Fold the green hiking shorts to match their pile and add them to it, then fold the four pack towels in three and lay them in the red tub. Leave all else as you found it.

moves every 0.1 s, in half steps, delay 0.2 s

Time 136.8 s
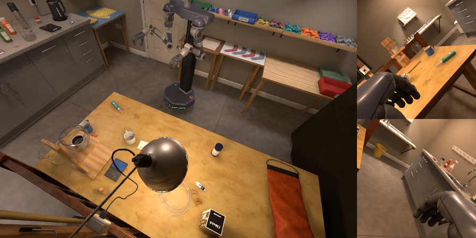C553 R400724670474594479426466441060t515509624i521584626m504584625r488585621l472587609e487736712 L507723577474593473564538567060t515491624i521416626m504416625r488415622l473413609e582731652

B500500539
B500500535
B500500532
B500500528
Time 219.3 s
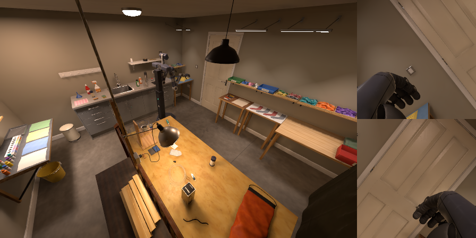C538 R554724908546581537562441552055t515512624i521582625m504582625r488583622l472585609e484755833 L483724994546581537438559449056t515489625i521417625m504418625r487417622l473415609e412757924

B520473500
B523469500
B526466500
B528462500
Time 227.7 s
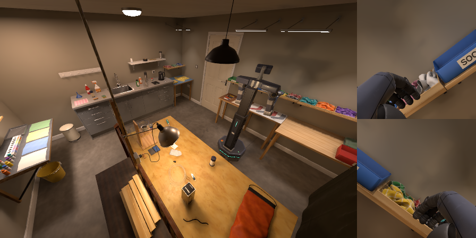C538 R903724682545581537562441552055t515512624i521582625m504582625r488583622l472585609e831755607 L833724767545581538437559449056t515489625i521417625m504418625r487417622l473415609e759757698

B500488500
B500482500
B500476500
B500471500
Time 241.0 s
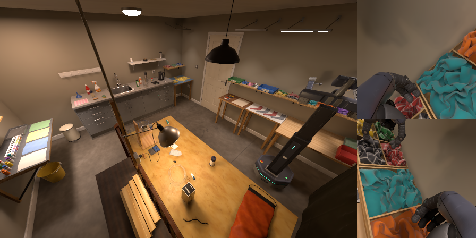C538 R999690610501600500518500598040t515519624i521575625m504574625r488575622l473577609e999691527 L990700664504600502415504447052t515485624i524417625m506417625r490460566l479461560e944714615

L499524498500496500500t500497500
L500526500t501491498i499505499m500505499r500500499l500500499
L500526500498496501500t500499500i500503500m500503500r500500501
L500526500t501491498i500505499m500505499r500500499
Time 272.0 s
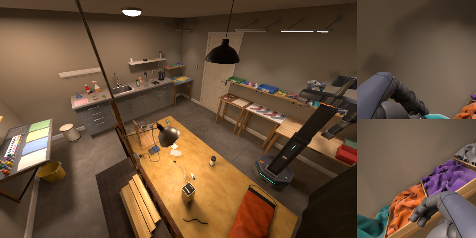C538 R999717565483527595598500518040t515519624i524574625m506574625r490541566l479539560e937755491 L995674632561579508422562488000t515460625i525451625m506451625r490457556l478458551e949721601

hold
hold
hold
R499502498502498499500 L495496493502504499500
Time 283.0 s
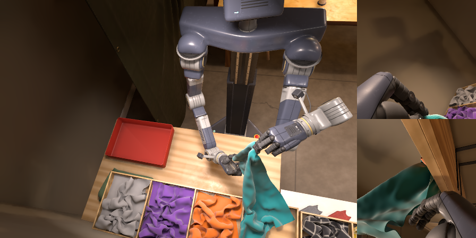C562 R526756325553416508515500401027t515526624i524568625m506568625r490540566l479539560e480775418 L535686315438574475568567529000t514460625i524452625m506451625r490457556l478458551e570739342

R499500502
hold
R501498502
R505492506
R508484509
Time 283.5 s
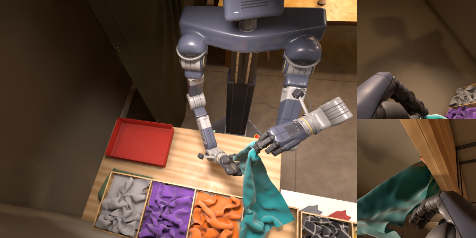C562 R526756325553416508515500401027t515526624i524568625m506568625r490540566l479539560e480775418 L535686315438574475568567528000t514460625i524452625m506451625r490457556l478458551e570740342

R511478512
R513474512
R516472509
R517472507
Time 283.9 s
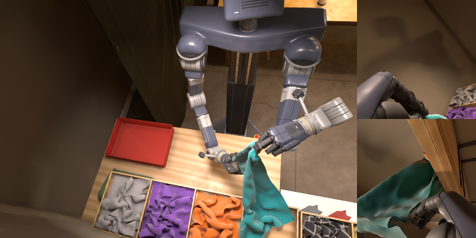C562 R528752326553416508515500401027t515526624i524568625m506568625r490540566l479539560e481775421 L535686315438574475568567529000t514460625i524452625m506451625r490457556l478458551e570740342

R513476504
R510482503
hold
hold
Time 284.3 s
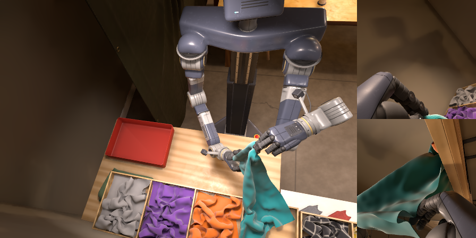C562 R531747327553416508515500401027t515526624i524568625m506568625r490540566l479539560e481775422 L535686315438574475568567528000t514460625i524452625m506451625r490457556l478458551e570740342

hold
hold
hold
hold
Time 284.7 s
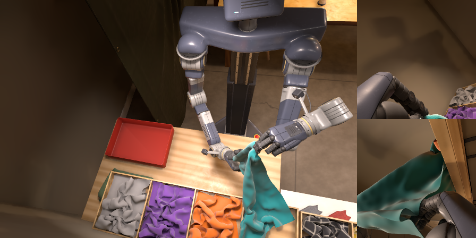C562 R532747327553416508515500401027t515526624i524568625m506568625r490540566l479539560e481775422 L535686315438574475568567529000t514460625i524452625m506451625r490457556l478458551e570740342

hold
R501496502t500505500i500496500m500496500
R503496503
Rt500505500i500495500m500496500
Rt500504500i500495500m500496500
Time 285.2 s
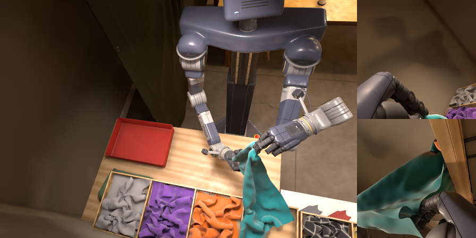C562 R532746327553416508515500401021t515529624i524565625m506565625r490540566l479539560e481775422 L535686315438574475568567528000t514460625i524452625m506451625r490457556l478458551e570740342

R499498504t500504500i500495500m500496500
Rt500504500i500495500m500496500
Rt500504500i500495500m500496500
Rt500504500i500495500m500496500
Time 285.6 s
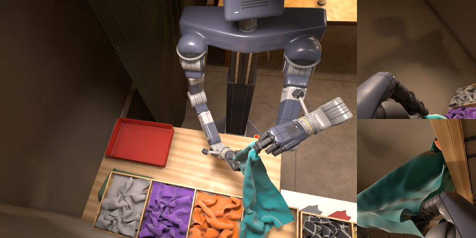C562 R532746327553416508515500401011t515534624i524559625m506560625r490540566l479539560e481775422 L535686315438574475568567528000t514460625i524452625m506451625r490457556l478458551e570740342

Rt500504500i500495500m500496500
Rt500504500i500495500m500496500
Rt500504500i500495500m500495500
Rt500504500i499494499m500495500
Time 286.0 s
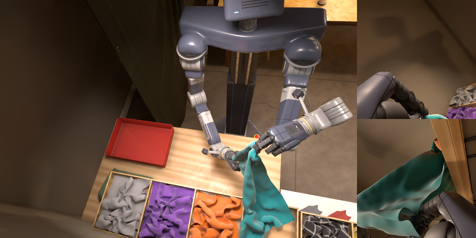C562 R532746327553416508515500401001t515539624i524553626m506555625r490540566l479539560e481775422 L535686315438574475568567528000t514460625i524452625m506451625r490457556l478458551e570740342

Rt500505500i499494499m500495500
Rt500507500m500494500
Rt501505499i499498499m500498499
Rt503522491i497490496m498489494r500500499l500500499
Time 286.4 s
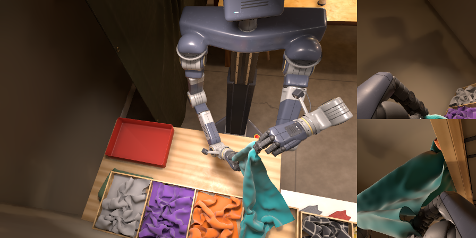C562 R532746327553416508515500401000t514539626i524549625m507552627r490540566l479539560e481775422 L535686315438574475568567528000t514460625i524452625m506451625r490457556l478458551e570740342

Rt505541481i494483492m497480488r500500497l501500497
Rt508551471i492478488m497475484
Rt508549472i491480489r500500497l501501497
Ri491478488r500500497l501500498
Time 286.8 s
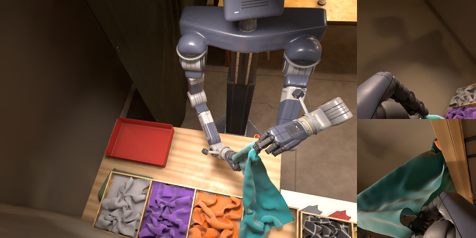C562 R532746327553416508515500401000t513541625i524548625m506551626r490540563l479539557e481775422 L535686315438574475568567528000t514460625i524452625m506451625r490457556l478458551e570740342

Ri491478488l500500498
Rt508547472r500500497l500500498
Rl500500498
Rr500501497l500501498
Rl500501498
hold
Rr499501499l500501499
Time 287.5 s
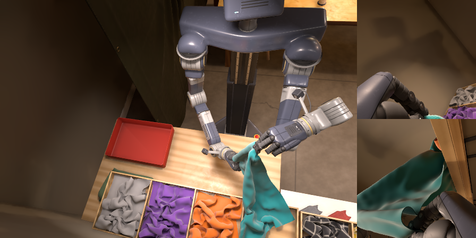C562 R532746327553416508515500401000t513542625i525548625m506551626r490541557l479541552e481775422 L535686315438574475568567528000t514460625i524452625m506451625r490457556l478458551e570740342

Rl500501499
Rr500501499
Rr500501499
R499498502
R493492504501502504500r500501499 L503496503500498500500
R484484506500506508500 L508494502499498502500e518502497
R475476507499508512500 L514490502499496504500e526502495
R469468508500510515500 L519486499497494503500e523500494
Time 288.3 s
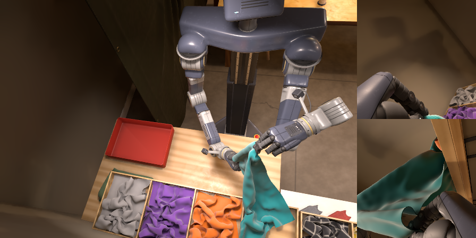C562 R531745327555417507513501401000t513542625i525548625m506551626r490543556l478542551e482776425 L535686315438574474568567529000t514460625i524452625m506451625r490457556l478458551e572740341

R464462508501512519500 L521484500497494503500e525496493
R462458508500514521500 L521484500499494504500e527498493
R463456506500514521500 L523486498499492504500e526498495
R465454506500514521500 L523486498497492503500e528498496
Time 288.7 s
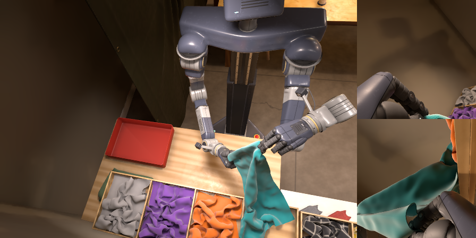C562 R524738328566425501505502400000t513542625i525548625m506551626r490543556l478542551e484776432 L540683314437572471565569531000t514460625i524452625m506451625r490457556l478458551e578739340

R467454507500514521500 L521486498496492505500e526500497
R469454506500514521500 L523486498496492505500e523500498
R474452503500514521500 L523486498499492504500e526498497
R479450502500514521500 L521488500499492504500e523500498
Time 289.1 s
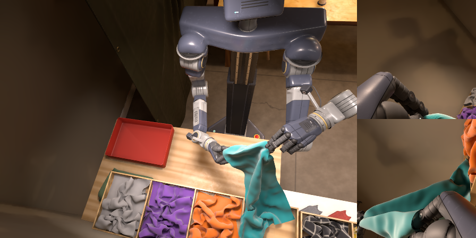C562 R517729328577436493493503400000t513542625i525548625m506551626r490543556l478542551e487775435 L545680313437569465561572534000t514460625i524452625m506451625r490457556l478458551e584738339

R482448503500514521500 L520490502496492505500e516502501
R485448502501514519500m497476485 L521490500496492505500
R487446500505514520500 L519490499497492503500
R487444500507514521500 L518490501497492503500
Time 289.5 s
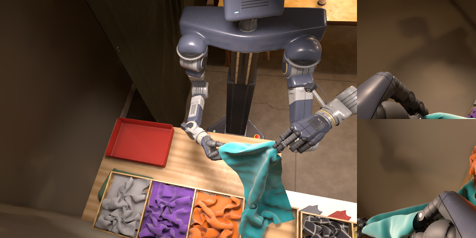C562 R513718328585449484482501402000t513542625i525548625m506551626r490543556l478542551e486776433 L550678312437567460556575536000t514460625i524452625m506451625r490457556l478458551e588738339

R487444500507514519500 L518492501497492503500
R492444500509514519500 L518492501497492503500m497521486
R492442498509514519500 L516492501497490503500
R492440498509514519500 L516492501497490503500
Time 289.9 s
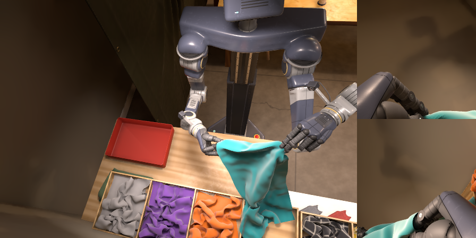C562 R510707327589464473472502404000t513542625i525548625m506551626r490543556l478542551e481776424 L554676311438564455552577538000t514460625i524452625m506451625r490457556l478458551e589738339

R492440498509514519500 L516492501497492503500
R492438498507514519500 L516492503497492503500
R492436498507514519500 L516494503497492503500
R494436498509514519500 L516494503497492503500
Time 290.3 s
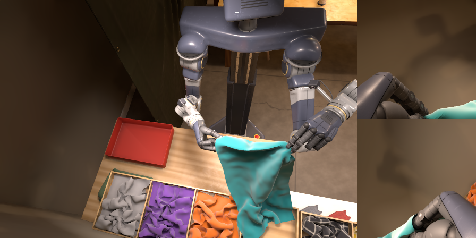C562 R509694325590480462461503408000t513542625i525548625m506550626r490543556l478542551e472772406 L558674310440562449547579540000t514460625i524452625m506451625r490457556l478458551e591738339

R494434498509514519500e446426393 L516494503497490503500
R494432498507514519500 L516494503498490501500
R497434497508514517500 L513496504498492501500
R499438498508512517500 L513498504499494504500
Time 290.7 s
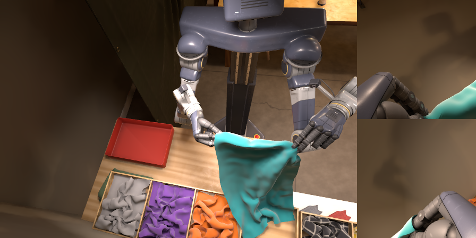C562 R507680324587495451451502413000t513542625i525548625m506550626r490543556l478542551e461756382 L561673310442559444542581541000t514460625i524452625m506451625r490457556l478458551e592738339

R500450500506510514500 L512498503499494504500
R498462501503508511500 L507498504
R499478502 L503498505498498499500
L499498504
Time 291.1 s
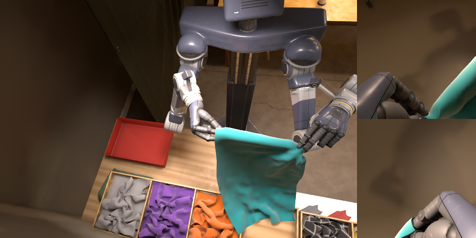C562 R506669322582508444444501417000t513542625i525548625m506550626r490543556l478542551e457738368 L564673310444557441539582542000t514460625i524452625m506452625r490457556l478458551e593739339

R499498504500500500500
hold
hold
hold
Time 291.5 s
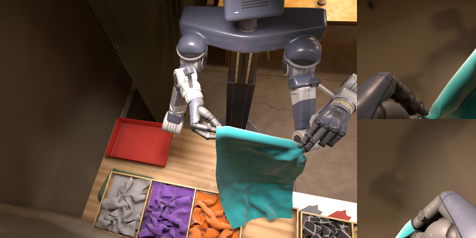C562 R506667322582509443443500418000t513542625i525548625m506550626r490543556l478542551e456736367 L564673310444557440539582542000t514460625i524452625m506452625r490457556l478458551e593739339

hold
hold
hold
hold
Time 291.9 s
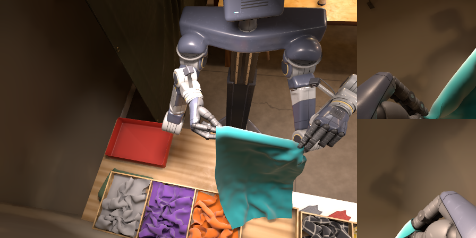C562 R506667322582509443443500418000t513542625i525548625m506550626r490543556l478542551e456736367 L564673310444557440539582542000t514460625i524452625m506452625r490457556l478458551e593739339

B498500500
B489501500
B474502500
B460503500
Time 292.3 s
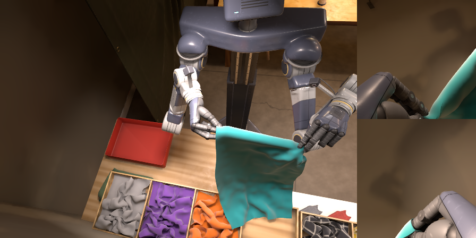C562 R506667322582509443443500418000t513542625i525548625m506550626r490543556l478542551e457736369 L564673310444557440539582542000t514460625i524452625m506452625r490457556l478458551e593739341

B451503500
B447504501
B449504501
B458503500
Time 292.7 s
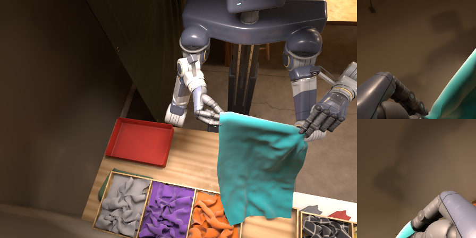C562 R512667341582509443443500418000t513542625i525548625m506550626r490543556l478542551e463736388 L570673329444557440539582542000t514460625i524452625m506452625r490457556l478458551e600739360

B471502500
B487501500
R492506483
hold
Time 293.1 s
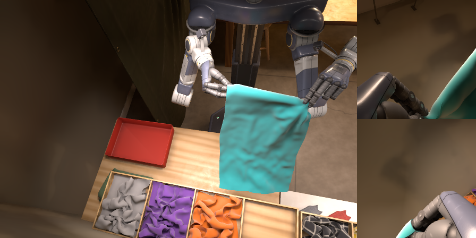C562 R518666359582509443443499418000t513542625i525548625m506550626r490543556l478542551e467737402 L576672346444557440538582542000t514460625i524452625m506452625r490457556l478458551e603739374

hold
hold
hold
hold
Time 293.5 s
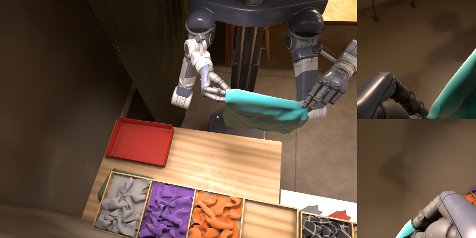C562 R516668354582509443443501418000t513542625i525548625m506550626r490543556l478542551e467736401 L574673342444558440539582543000t514460625i524452625m506452625r490457556l478458551e603739373

hold
hold
hold
hold
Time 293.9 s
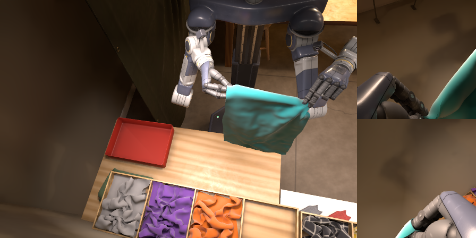C562 R517667357582509443443500418000t513542625i525548625m506550626r490543556l478542551e467736401 L575672344444557440538582542000t514460625i524452625m506452625r490457556l478458551e603739374

hold
L502496509
hold
hold
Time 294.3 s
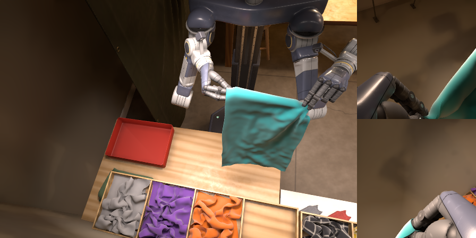C562 R517667356582509443443500418000t513542625i525548625m506550626r490543556l478542551e467736401 L575673344444557440539582542000t514460625i524452625m506452625r490457556l478458551e603739374

hold
hold
hold
hold
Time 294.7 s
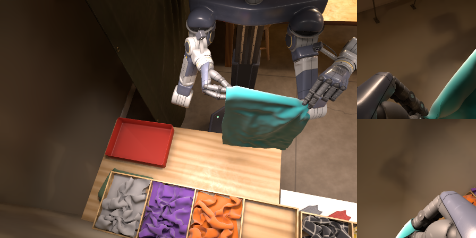C562 R517667356582509443443500418000t513542625i525548625m506550626r490543556l478542551e467736401 L575673344444557440539582542000t514460625i524452625m506452625r490457556l478458551e603739374

hold
hold
hold
hold
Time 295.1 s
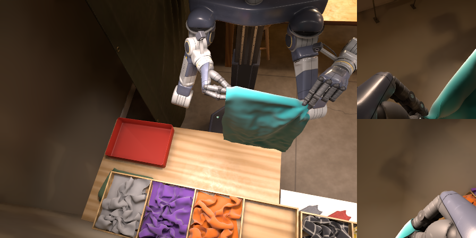C562 R517667356582509443443500418000t513542625i525548625m506550626r490543556l478542551e467736401 L575673344444557440539582542000t514460625i524452625m506452625r490457556l478458551e603739374

hold
hold
hold
hold
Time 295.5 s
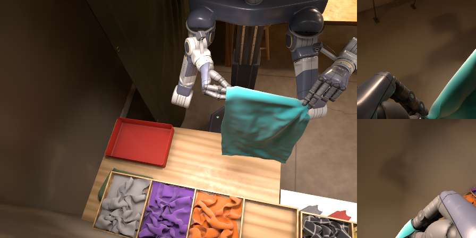C562 R517667356582509443443500418000t513542625i525548625m506550626r490543556l478542551e467736401 L575673344444557440539582542000t514460625i524452625m506452625r490457556l478458551e603739374

hold
hold
hold
hold
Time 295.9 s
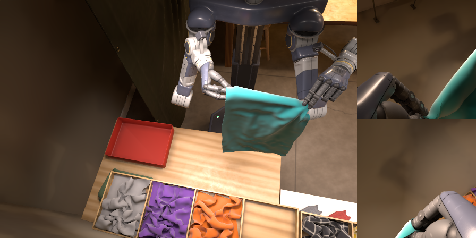C562 R517667356582509443443500418000t513542625i525548625m506550626r490543556l478542551e467736401 L575673344444557440539582542000t514460625i524452625m506452625r490457556l478458551e603739374

hold
hold
hold
hold
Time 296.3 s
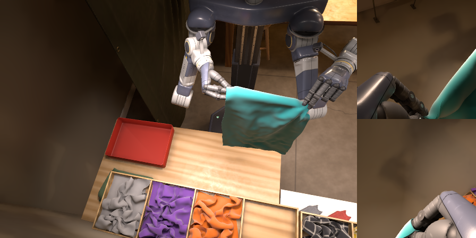C562 R517667356582509443443500418000t513542625i525548625m506550626r490543556l478542551e467736401 L575673344444557440539582542000t514460625i524452625m506452625r490457556l478458551e603739374

hold
hold
hold
hold
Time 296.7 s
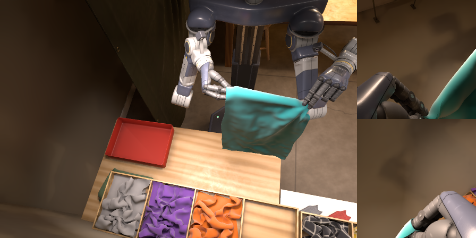C562 R517667356582509443443500418000t513542625i525548625m506550626r490543556l478542551e467736401 L575673344444557440539582542000t514460625i524452625m506452625r490457556l478458551e603739374

hold
hold
hold
hold
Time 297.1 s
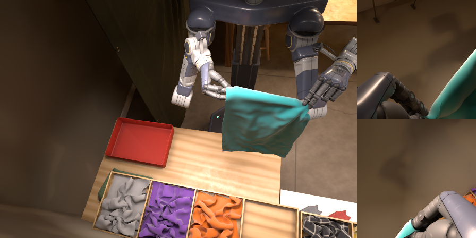C562 R517667356582509443443500418000t513542625i525548625m506550626r490543556l478542551e467736401 L575673344444557440539582542000t514460625i524452625m506452625r490457556l478458551e603739374

hold
hold
hold
hold
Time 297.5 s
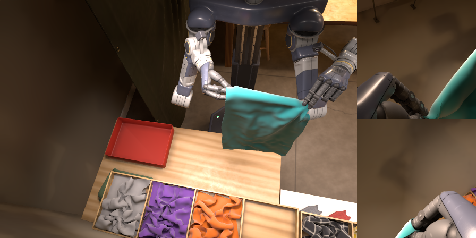C562 R517667356582509443443500418000t513542625i525548625m506550626r490543556l478542551e467736401 L575673344444557440539582542000t514460625i524452625m506452625r490457556l478458551e603739374

hold
hold
hold
hold
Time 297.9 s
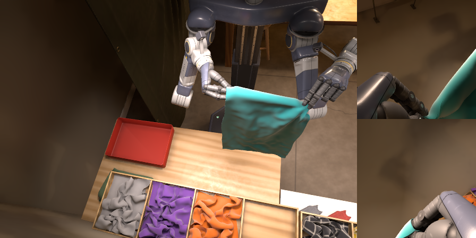C562 R517667356582509443443500418000t513542625i525548625m506550626r490543556l478542551e467736401 L575673344444557440539582542000t514460625i524452625m506452625r490457556l478458551e603739374

hold
hold
R497506497 L497506495
R493516488501500502500 L493516488501498498500
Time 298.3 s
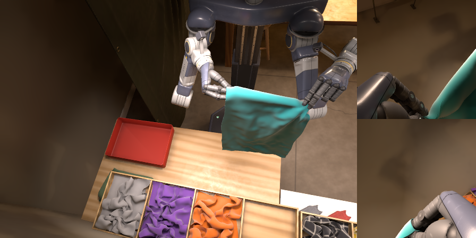C562 R517667356582509443443500418000t513542625i525548625m506550626r490543556l478542551e467736401 L575673344444557440539582542000t514460625i524452625m506452625r490457556l478458551e603739374

R490526478 L488524478503498497500
R486530471501500502500 L486530471503498497500
R483536466501500504500 L485534466503498497500
R483538464503500505500 L483538464505498497500
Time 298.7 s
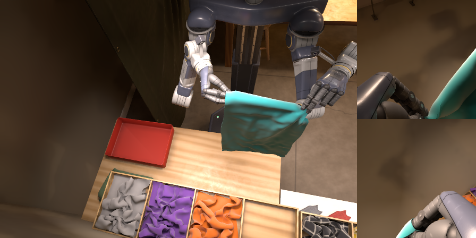C562 R515671352582511444443500418000t513542625i525548625m506550626r490543556l478542551e467742405 L573677339446559440540581544000t514460625i524451625m506452625r490457556l478458551e601744376

R485538464 L484540462505498497500
R483538464501502502500 L483538464503498497500
R483540464503502505500 L485538464504496495500
R483540464503500505500 L483538464504496495500
